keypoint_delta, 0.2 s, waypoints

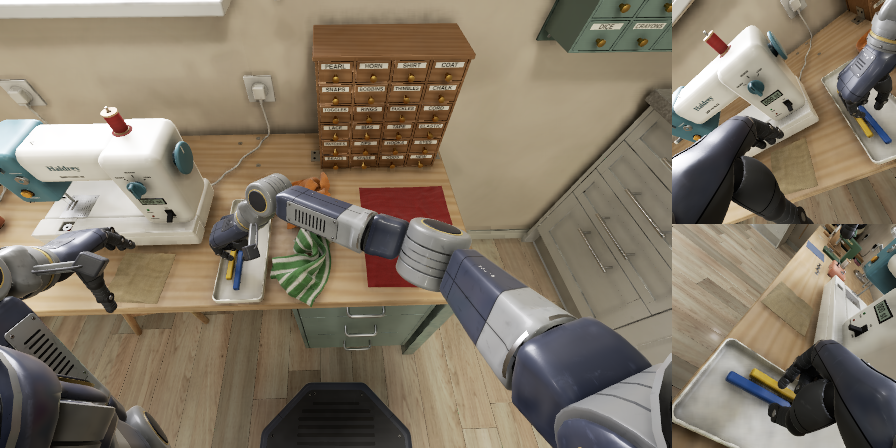R -234 625 340, 0 100 -1, -100 0 0, 10, tips 15 29 125, 16 64 126, 6 43 74, -10 41 66, -21 39 59. L -378 474 225, 0 100 0, 17 0 -99, 96, tips 15 12 123, 21 -106 124, 4 -106 125, -13 -107 122, -28 -104 102. Base. Head 0 55. Camera 903, 0 82 57, 100 0 0

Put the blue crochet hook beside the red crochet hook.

R500505500505500502496501502t500500500i500500500m500500500r500500500l500500500 L500500500 B500500500
